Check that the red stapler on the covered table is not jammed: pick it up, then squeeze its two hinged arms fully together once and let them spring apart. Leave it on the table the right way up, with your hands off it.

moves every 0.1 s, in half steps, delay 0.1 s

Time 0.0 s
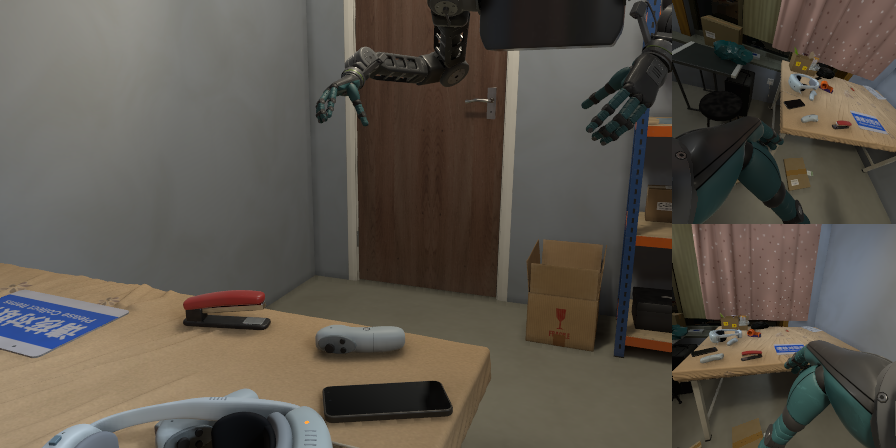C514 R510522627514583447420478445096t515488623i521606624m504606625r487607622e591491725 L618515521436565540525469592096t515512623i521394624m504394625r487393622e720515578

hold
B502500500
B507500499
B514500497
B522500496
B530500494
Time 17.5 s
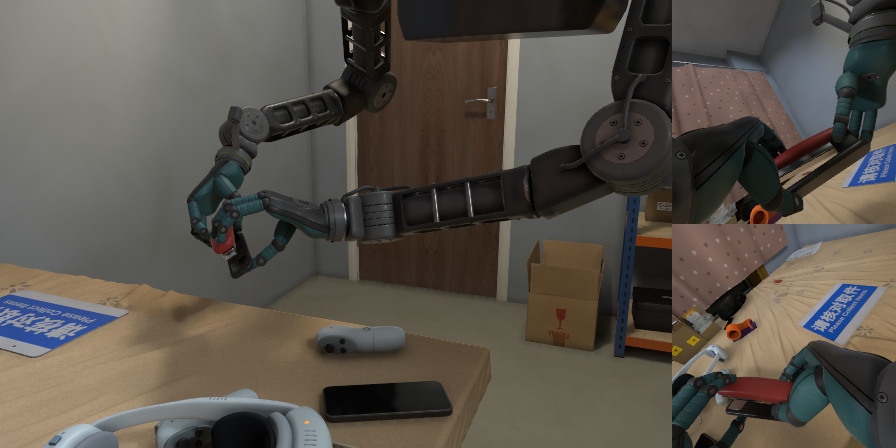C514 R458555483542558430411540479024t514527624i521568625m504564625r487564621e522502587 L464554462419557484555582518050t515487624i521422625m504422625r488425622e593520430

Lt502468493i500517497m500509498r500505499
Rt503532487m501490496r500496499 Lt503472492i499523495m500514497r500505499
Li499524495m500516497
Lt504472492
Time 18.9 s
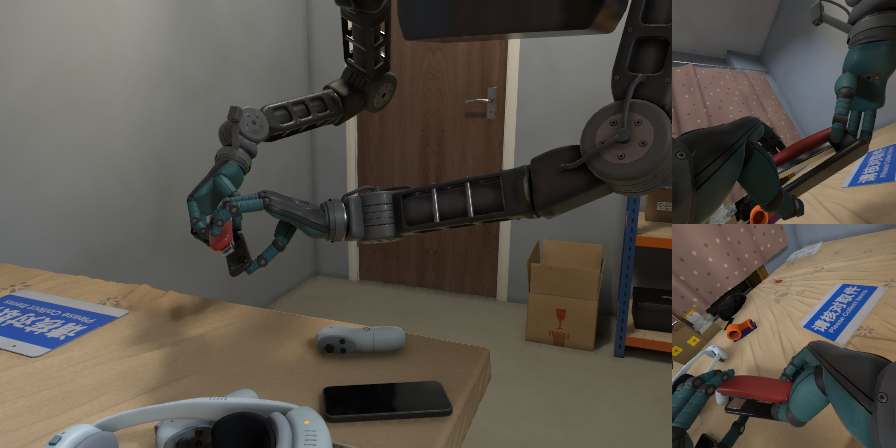C514 R457555483542558430411540479024t515527624i521568625m504564625r487564621e522502587 L464554462419557485555582518079t515500624i521405625m504408625r488407621e593520430

Lt500498500i500503500m499500500r500501500
Li500505500m500504500
hold
L503498499
L513488502
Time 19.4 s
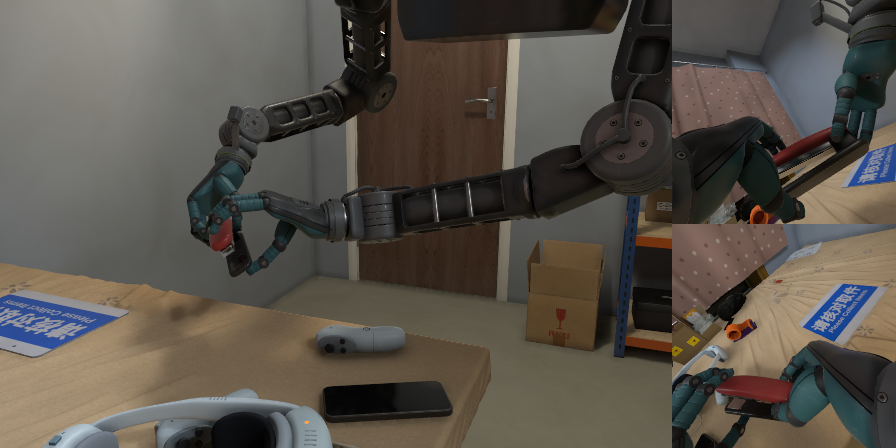C514 R457555483542558430411540479024t515527624i521568625m504564625r487564621e522502587 L464554462419557485555582518075t515498624i521409625m504408625r488408621e593520430

Ri500478492 L528474505
L545458509
L554450510
L552450509e546500479
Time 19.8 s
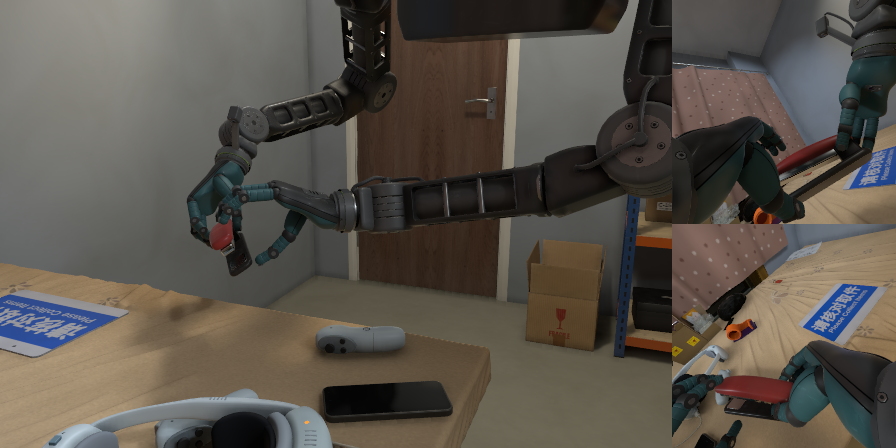C514 R457555483542558430411540479024t515527624i522568625m504564625r487564621e522502587 L471548463420557485555582518074t515498624i521409625m504408625r488408621e601521428

L541460507
L522476503
hold
hold
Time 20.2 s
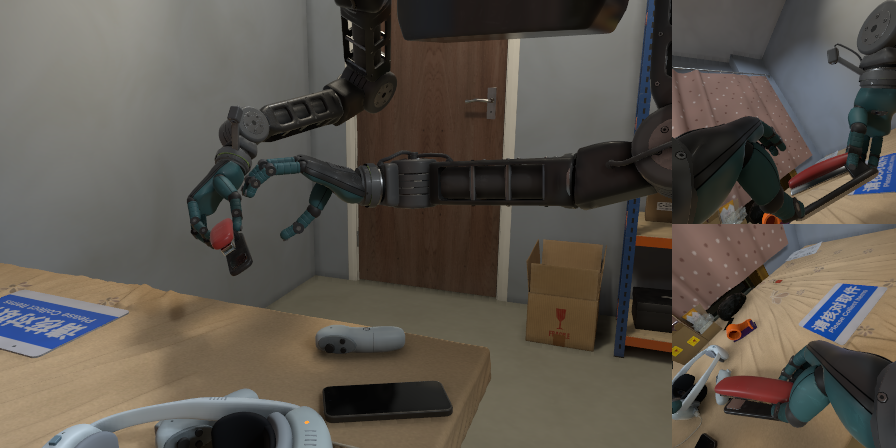C514 R458556483542558430411540479024t515527624i522568625m504564625r487564621e522501587 L478541464420557484555582518074t515498624i521409625m504408625r488408621e606521425

hold
hold
R494504501496494502500 L508494503
R487510501494484505500 L517486504
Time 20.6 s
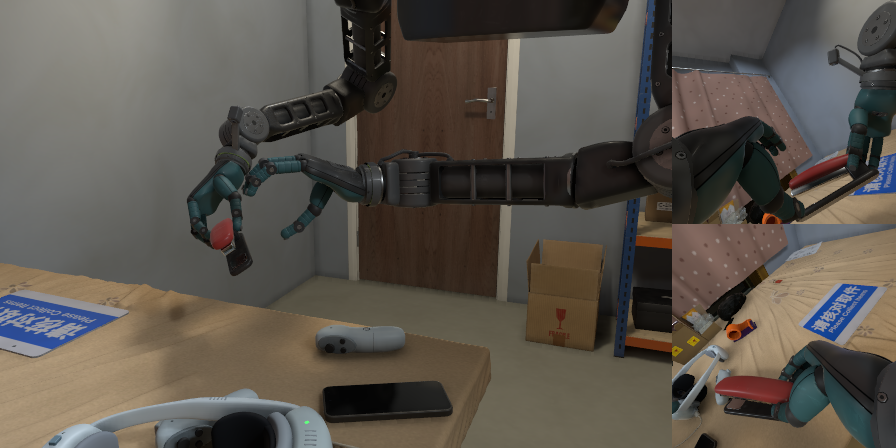C514 R457556483542558430411539478024t515527624i522568625m504564625r487564621e521501587 L479541464420557484555582518074t515498624i521409625m504408625r488408621e606521425

R479518502489474509500 L527478507
R473522503488468511500t504533487 L533474506
R472526505486466513500 L533474506
R475524505486466513500 L528480505
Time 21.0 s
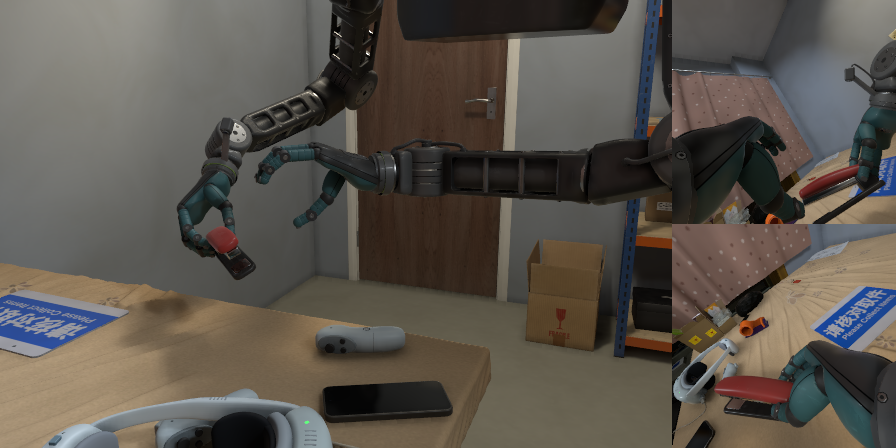C514 R453560484552556436415530457024t515527624i522568625m504564625r487564621e508499589 L485536465420557484555582518074t515498624i521409625m504408625r488408621e612521424

R476526503486466513500 L521486505
R477524501486464513500 L515490503
R480526501486464513500
R480526501486464513500
